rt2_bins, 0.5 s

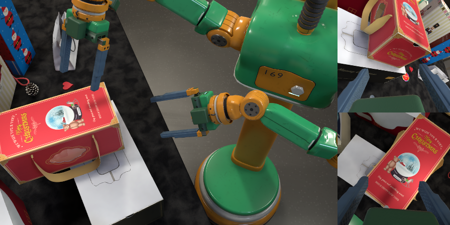R 367 -420 1143, 46 -8 -88, -19 -98 -1, 80. L 325 -245 1025, 19 -86 -47, -49 -50 71, 80. Camera 736 -42 1742, -50 -22 -84, -40 91 0

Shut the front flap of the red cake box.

1 128 128 128 128 128 128 0 128 128 128 128 128 128 1
